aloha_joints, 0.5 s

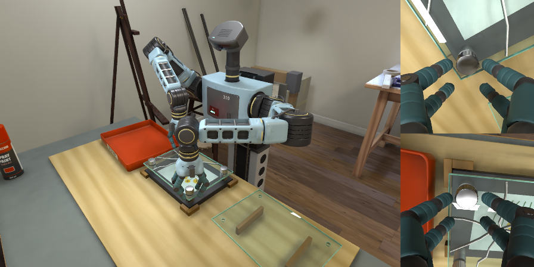R joints 140 15 -122 117 -48 60 160, 344 -19 84, -1 0 -100, -11 99 0, 35, tips 19 -26 131, 19 26 131, -19 26 131, -19 -26 131. L joints 109 49 -103 96 -78 90 -164, 500 230 84, 0 0 -100, -88 48 0, 35, tips 19 26 131, 19 -26 131, -19 -26 131, -19 25 131. Torso joints 724. Base. Camera 871 707 613, -58 -67 -47, -74 67 -2
[1.900, 0.856, -1.806, 1.668, -1.360, 1.563, -2.858, 0.32, 0.019, 0.026, 0.131, 0.019, -0.026, 0.131, -0.019, -0.026, 0.131, -0.019, 0.025, 0.131, 2.439, 0.254, -2.135, 2.038, -0.840, 1.047, 2.789, 0.31, 0.019, -0.026, 0.131, 0.019, 0.026, 0.131, -0.019, 0.026, 0.131, -0.019, -0.026, 0.131, 0.724, 0.000, 0.000, 0.000]

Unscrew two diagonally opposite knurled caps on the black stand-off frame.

[1.899, 0.858, -1.807, 1.670, -1.360, 1.561, -2.827, 0.24, 0.019, 0.021, 0.131, 0.019, -0.021, 0.131, -0.019, -0.016, 0.131, -0.019, 0.016, 0.131, 2.439, 0.250, -2.133, 2.041, -0.851, 1.049, 2.773, 0.25, 0.019, -0.022, 0.131, 0.019, 0.022, 0.131, -0.019, 0.016, 0.131, -0.019, -0.016, 0.131, 0.724, 0.000, 0.000, 0.000]
